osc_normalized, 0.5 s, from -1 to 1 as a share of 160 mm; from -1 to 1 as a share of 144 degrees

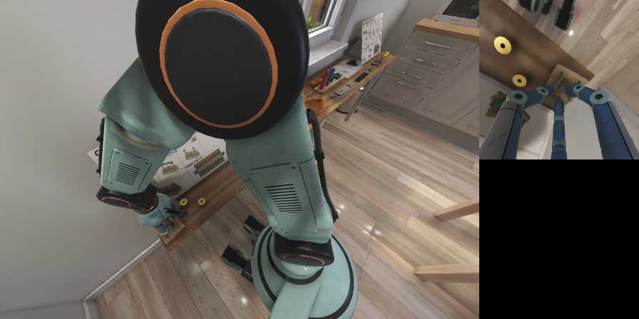R 314 168 71, 0 0 -100, 8 100 0, 20, tips 0 -18 147, 16 9 146, -16 9 146. Base. Camera 27 151 628, 35 -48 -81, -81 -59 0

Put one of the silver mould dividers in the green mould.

[0.000, -0.007, -0.059, 0.000, 0.000, 0.000, 0.71, 0.000, 0.000, 0.000, 0.000, 0.000, 0.000, 0.000, 0.000, 0.000, 0.000, 0.000, 0.000]
